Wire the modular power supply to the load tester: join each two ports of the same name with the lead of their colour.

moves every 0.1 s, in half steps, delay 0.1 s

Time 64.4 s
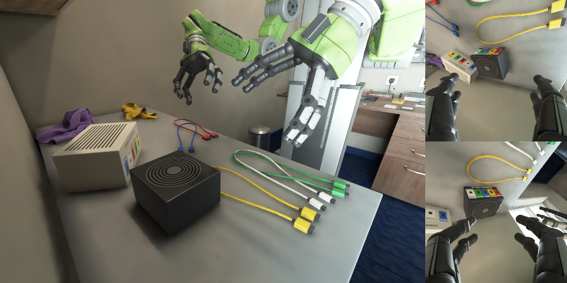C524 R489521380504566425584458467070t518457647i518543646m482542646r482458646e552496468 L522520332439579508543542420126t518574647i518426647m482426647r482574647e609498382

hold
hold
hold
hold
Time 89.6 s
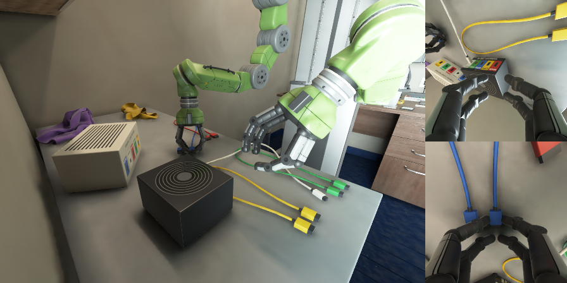C524 R480576404501599486599500511016t519484645i518516645m482508643r482492643e540521459 L522544332439579509543542420027t519522646i518478646m482478646r482522646e608520381

R504500502 L500498502500500502500
R504488502500502498500t500532481i500458472m500470479r500530478 L491496511502496504500
R502470500498504496500t500531482r500530479 L483492524505490506500
R494450485493514493500t500526487i500464479m500476486r500524485 L470488539507486509500
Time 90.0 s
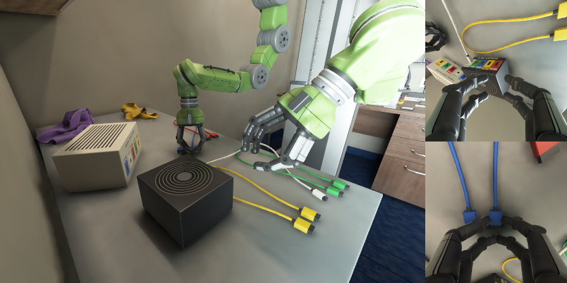C524 R480576404502599486599500510014t519485645i518515645m482505641r482495641e540521459 L521544333438578509543544421027t519522646i518478646m482478646r482522646e608520382

R488438465488524485500t500520491i500471486m500484492r500517491 L461484551507482513500
R482438442485532477500t500516494i500477490m500489495r500511495 L452482560510480515500
R476442426483538472500t500515494i500479491m500491496r500509496 L447480564512478519500
R473444418484542468500t500517493i500476489m500488494r500512494 L445482566514478521500
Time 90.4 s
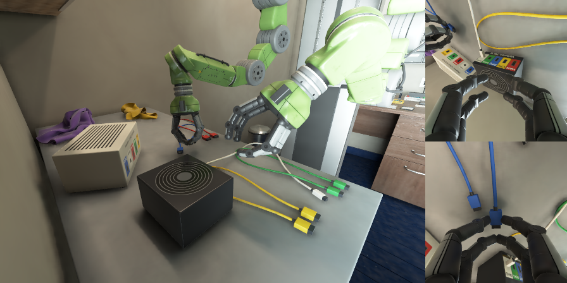C524 R478564396509597478599490495015t519485646i518515645m482506642r482495642e534516455 L512541343431572506548552429027t519522646i518478646m482478646r482522646e609522388

R475444418484542466500t500520491i500472486m500484491r500516491e433460455 L445482568516478520500
R475444418486540463500t500524488i500468483m500480488r500520488e435460457 L445480566516480520500
R477446420488540463500t500526486i500464479m500476485r500524484e437456459 L446482562514482519500
R478448424490536465500t500529483i500460475m500472481r500528481e444454462 L450486554514484517500
